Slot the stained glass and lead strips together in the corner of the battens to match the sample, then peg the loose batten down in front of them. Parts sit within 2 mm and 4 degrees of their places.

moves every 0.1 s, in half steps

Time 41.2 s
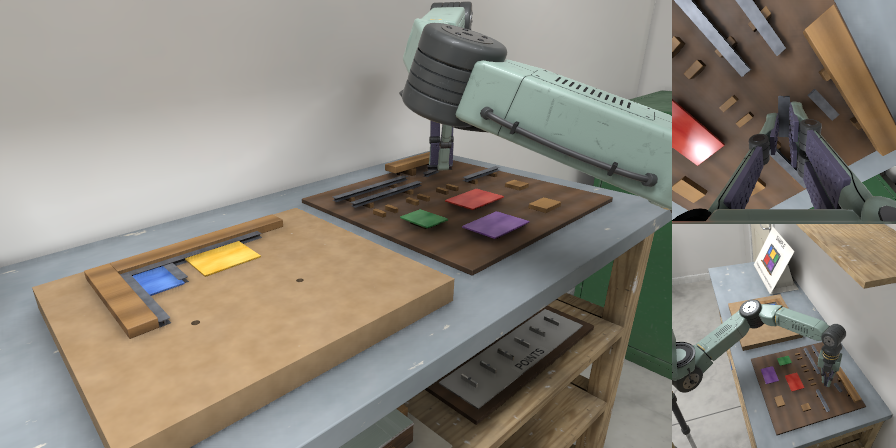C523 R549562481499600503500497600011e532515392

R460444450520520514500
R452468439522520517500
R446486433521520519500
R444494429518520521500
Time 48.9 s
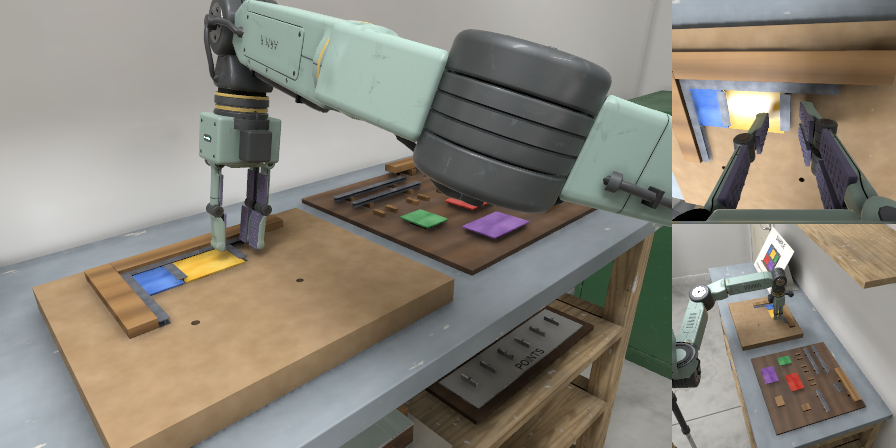C523 R467560393486599490576517562038e526515327

R561466525508502509500
R578478533515502513500
R587490537522502515500
R591496538524502514500
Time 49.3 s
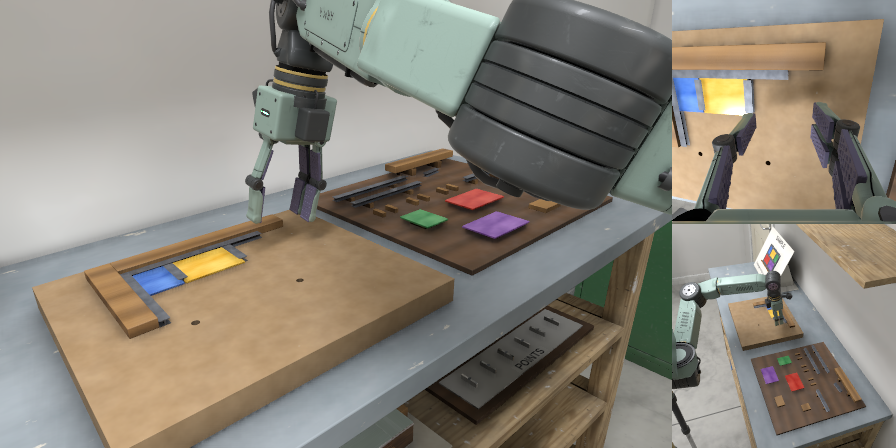C523 R483555400477597500576518563062e531511318

R593500539524504514500
R592502540521504507500
R592502540516502500500e501510489
R591502542511502497500
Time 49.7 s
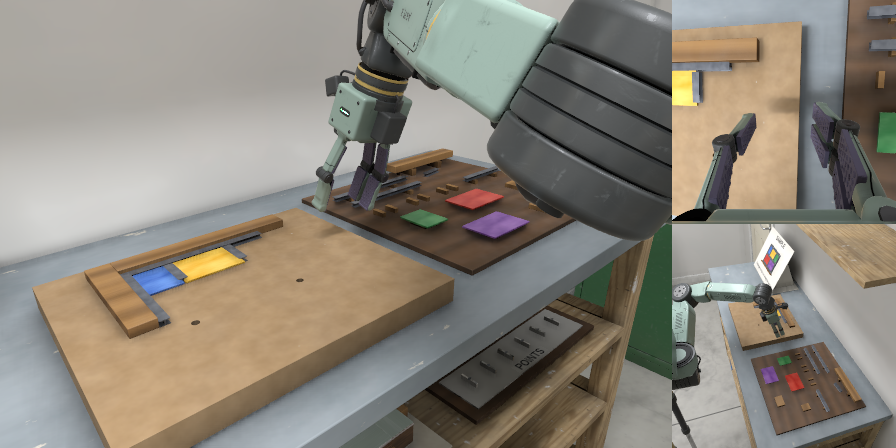C523 R503555409470594515576514564062e534512311

R590504544507502495500
R593506543505502491500
R591506542505502491500
R581508539504502493500e483500534
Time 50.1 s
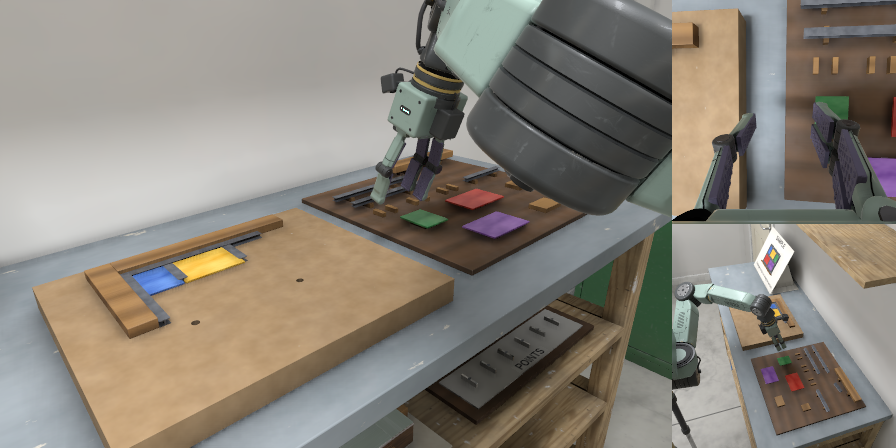C523 R523556418474594520577508563062e532510317

R573510534504502493500e471526539
R554510526503500495500e473528531
R538508519503500495500
R518502508
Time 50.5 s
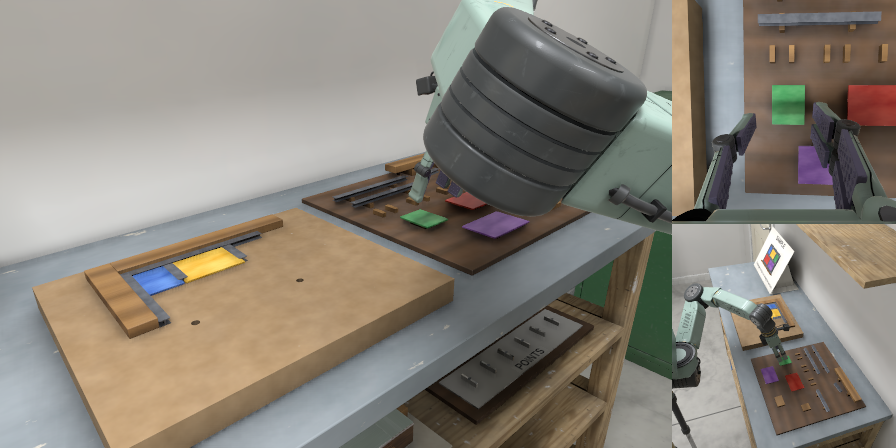C523 R536558424477595523577504563062e528513324

hold
R500500500
hold
R499502502
R495510504492500493500
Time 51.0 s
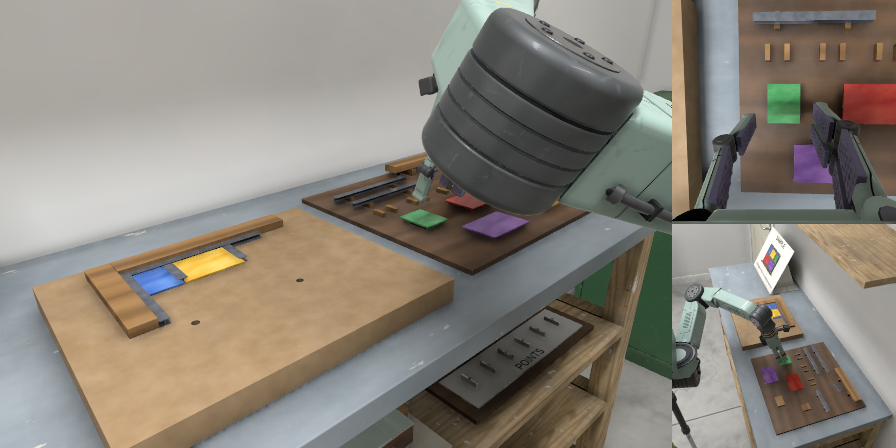C523 R537558425478595523577503563062e528514324

R490520510484500484500
R486528513478500478500
R488530514478500478500
R490528510481500480500
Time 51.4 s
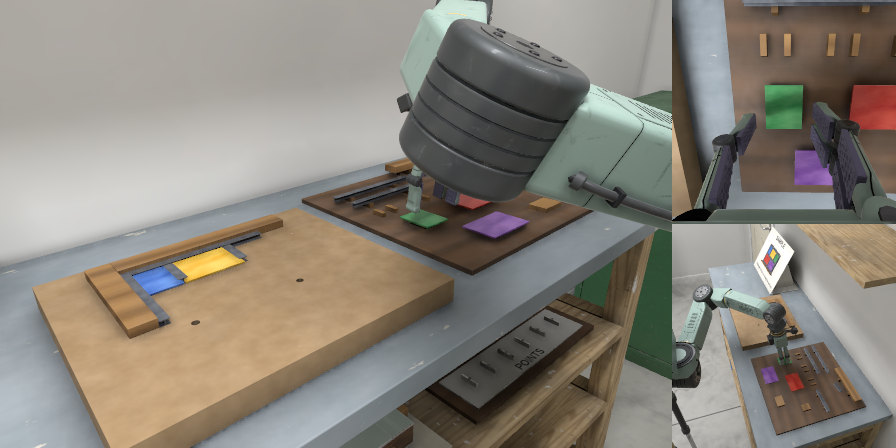C523 R534564427492599508578501563062e524515334

R493524505484500484500
R496522503491500492500
R499522502497500498500
R502514501
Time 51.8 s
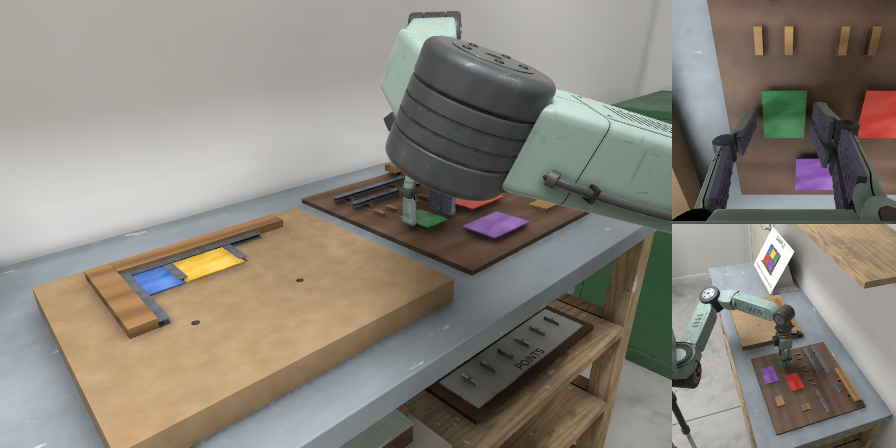C523 R533569428500600500578500563062e523517339

hold
hold
hold
R498500499500500500476
hold
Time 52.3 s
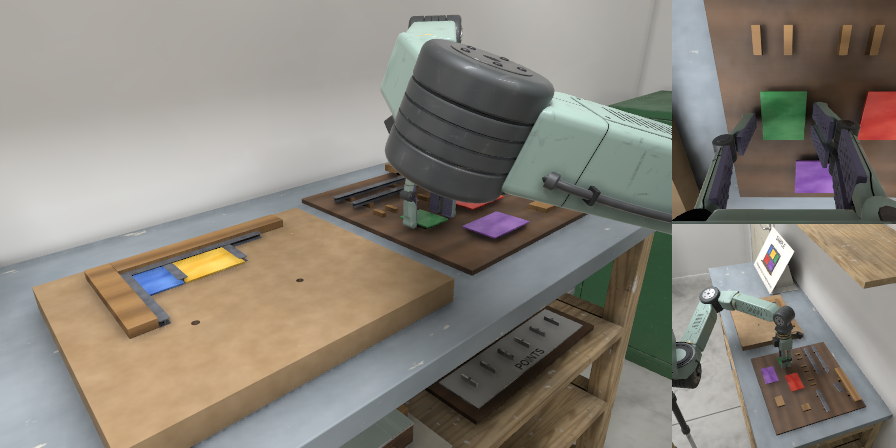C523 R533569428500600500578500563062e523517338

hold
hold
hold
hold
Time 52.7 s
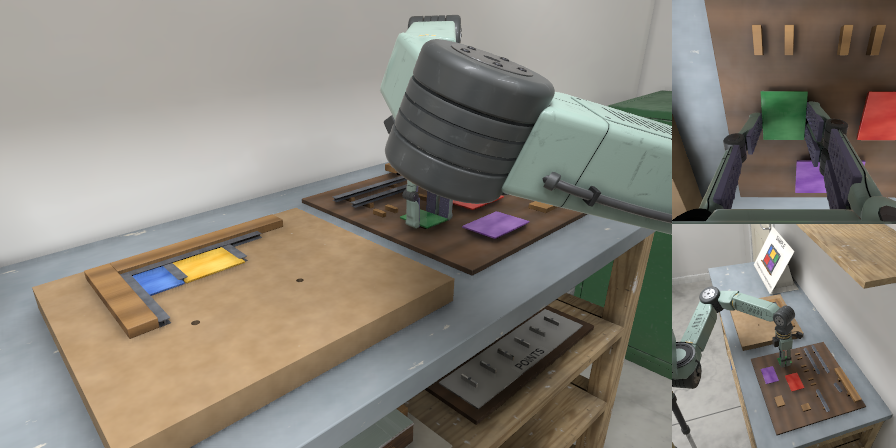C523 R533569428500600500578500563047e523517338

hold
hold
R500490500
R500472500
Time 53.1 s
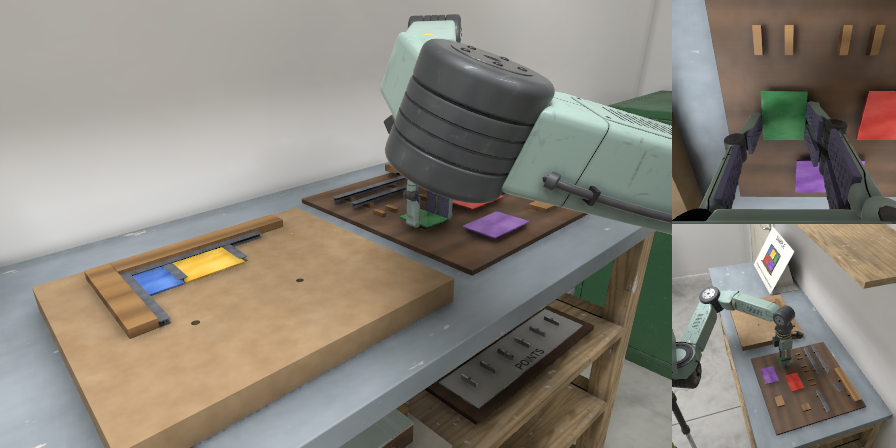C523 R533569428500600500578500563047e523517338

R490452494503500502500
R475438484506500506500
R457444471509500512500
R436458459514500520500
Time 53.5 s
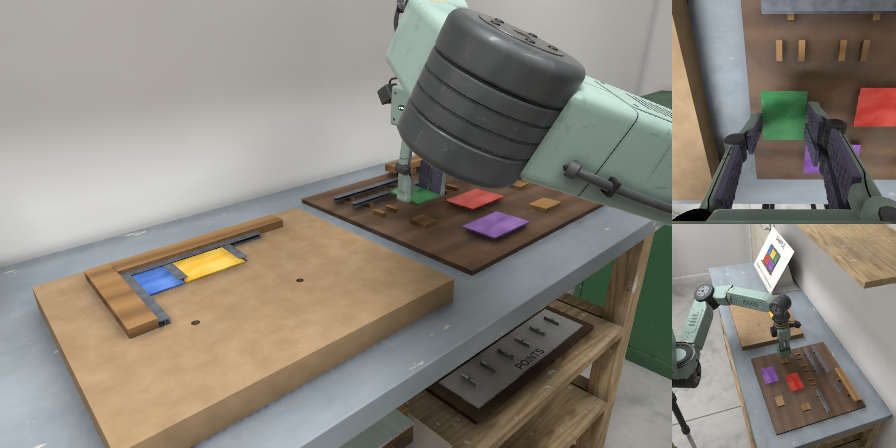C523 R528557424495600505578501563047e525513333

R424476452516500525500
R417490448516498529500
R419498452510498526500
R416502450506500522500
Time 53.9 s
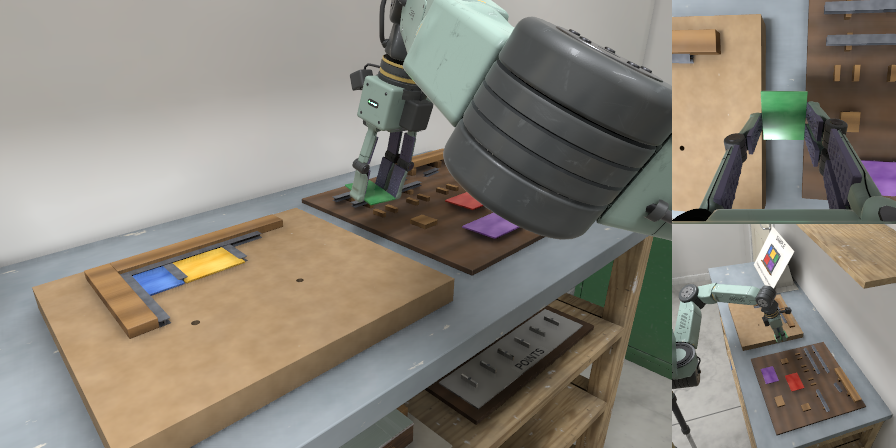C523 R510554414476596515576509564047e530515316

R416504450501500514500
R415504452497498510500
R422504456494498506500
R427506459495498504500
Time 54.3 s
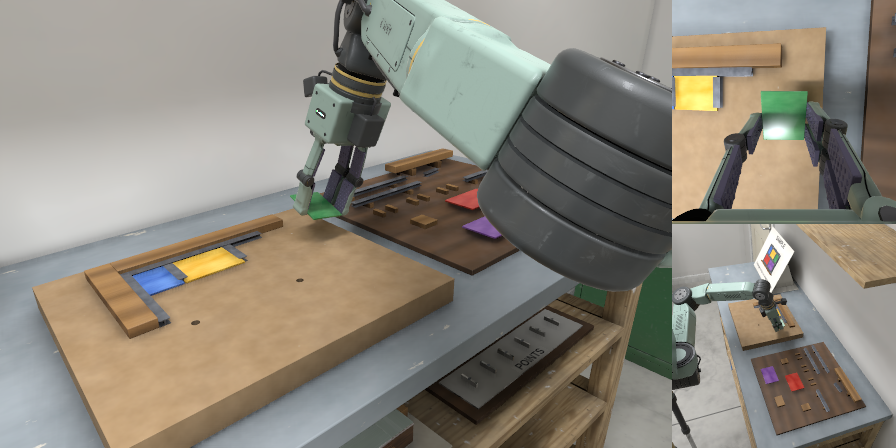C523 R491555403468594514575516564047e533518309

R441506467495498504500
R456506475e499514493
R476504486
R490502494
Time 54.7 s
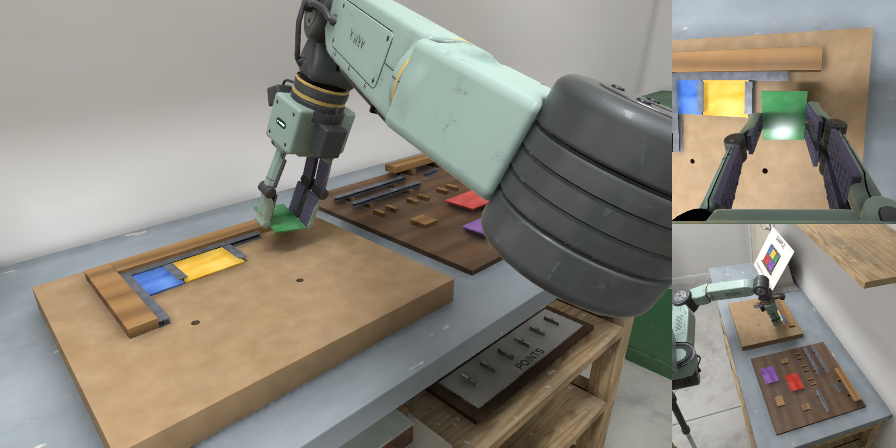C523 R481556397467593512574518564047e533521308

hold
R500498500
hold
R497502501497500496500
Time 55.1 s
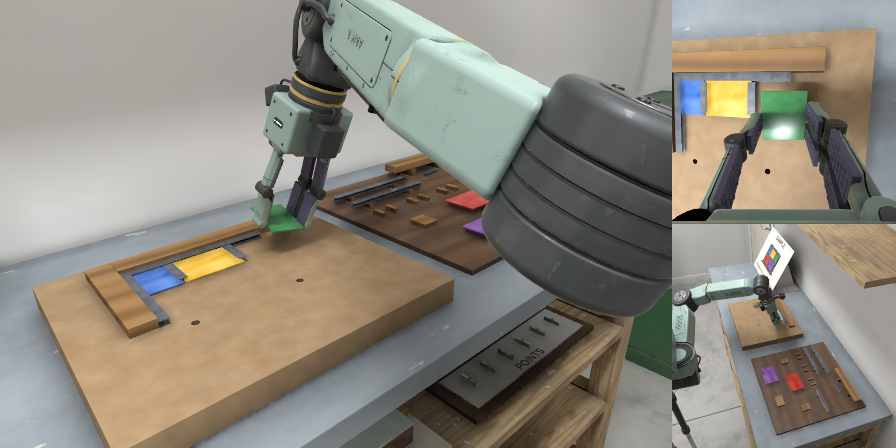C523 R481556397467594512574518564047e533520308

R494508503495500488500
R488514505493500480500
R485518506491500474500
R485518506491500472500
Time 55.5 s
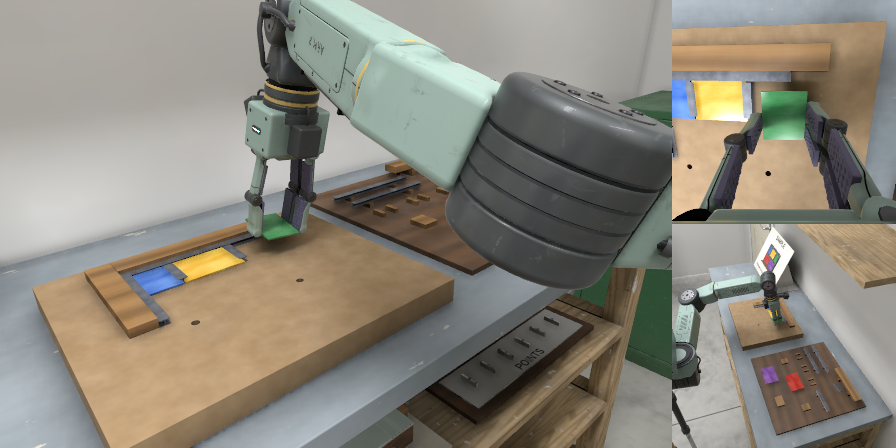C523 R478559398483598506577509563047e529521314

R488518505490500474500
R491516504492500477500
R494514503494500483500
R496514503495500488500
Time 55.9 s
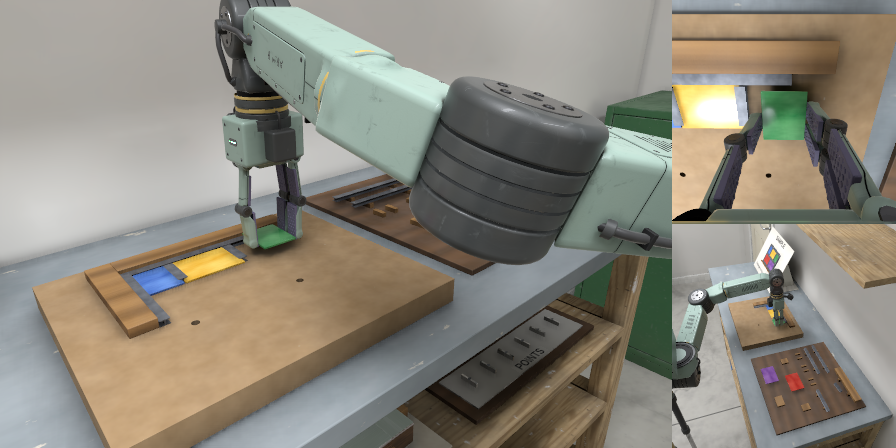C523 R476562399499600501578500563047e525522324

R499518502
R499516502
R495508504
R493502508
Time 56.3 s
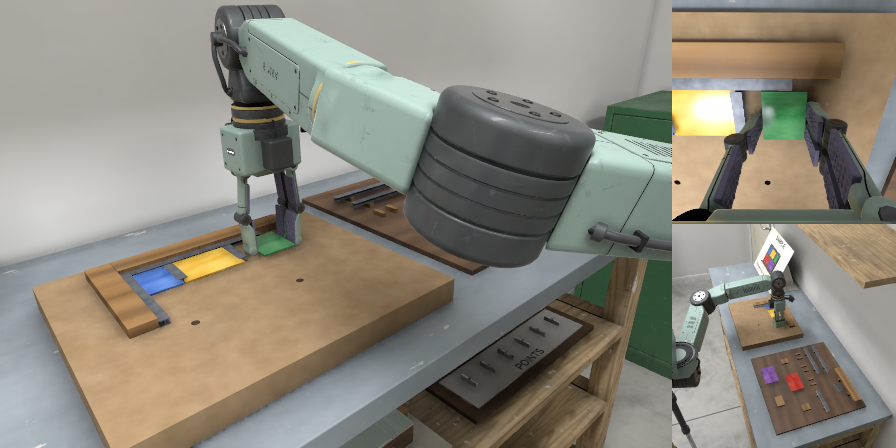C523 R476565400500600500578500563047e524523325

R492500509
R494500506
R498500503
hold
hold
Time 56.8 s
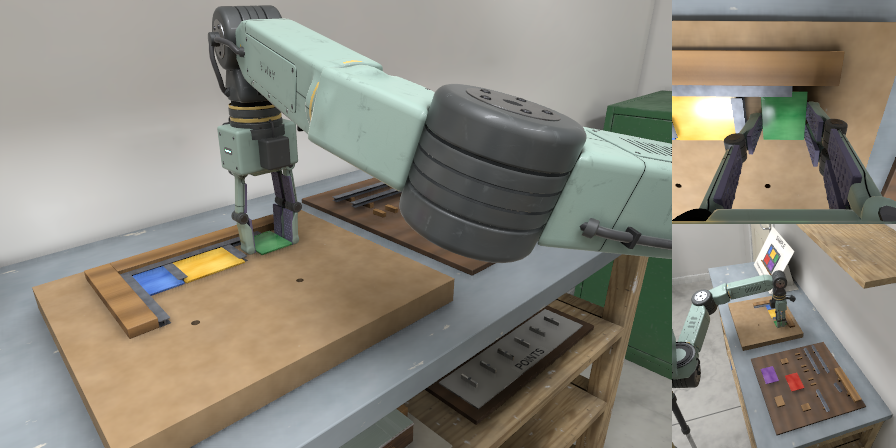C523 R475565401500600500578500563047e524523327

R499500502500500500510
R499500502500500500507
hold
hold
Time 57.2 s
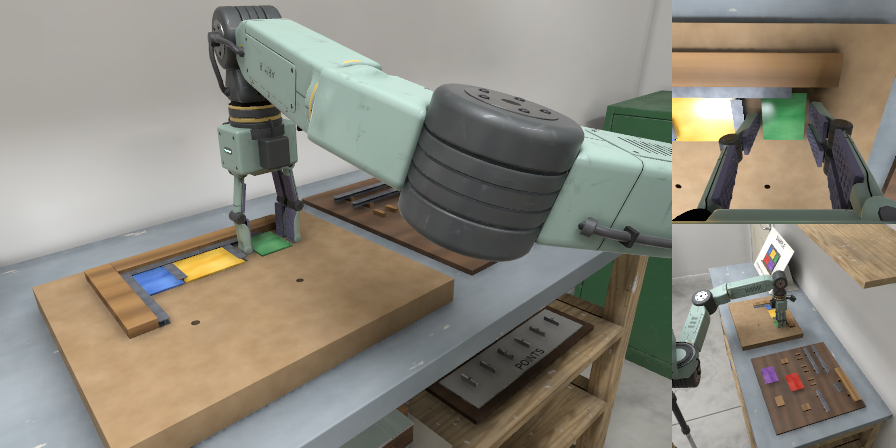C523 R475565401500600500578500563054e524523327

R501490498
R502474501500498500500
R508464509502488501500
R519464520503478504500
